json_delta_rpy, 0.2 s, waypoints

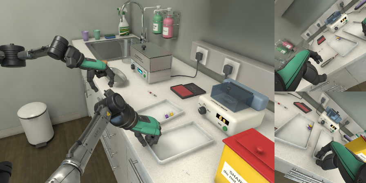R 591 -112 23, 7 2 -100, 100 -6 7, 4, tips 16 37 125, 24 55 126, 8 57 125, -10 43 56, -22 42 51. L 523 152 121, 17 2 -98, -98 -2 -17, 44, tips 15 -17 124, 23 -76 125, 6 -76 125, -10 -41 66, -21 -39 60. Camera 370 -528 491, 35 79 -50, 91 -41 -1

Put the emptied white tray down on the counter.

{"right": {"position": {"x": 0.1, "y": 0.1, "z": 1.5}, "grip": 0.26, "thumb": {"thumb_x": -0.5, "thumb_y": -12.2, "thumb_z": 0.0}, "index": {"index_x": 0.0, "index_y": 14.8, "index_z": 0.0}, "middle": {"middle_x": -1.1, "middle_y": 12.2, "middle_z": 0.0}, "ring": {"ring_x": 0.0, "ring_y": -0.6, "ring_z": 3.6}, "little": {"little_x": 0.5, "little_y": -2.1, "little_z": 3.6}}, "left": {"position": {"x": 0.0, "y": 0.2, "z": -0.1}, "thumb": {"thumb_x": 0.1, "thumb_y": 0.5, "thumb_z": -0.1}, "ring": {"ring_x": 0.0, "ring_y": -0.1, "ring_z": 0.0}, "little": {"little_x": 0.2, "little_y": 0.1, "little_z": 0.0}}}
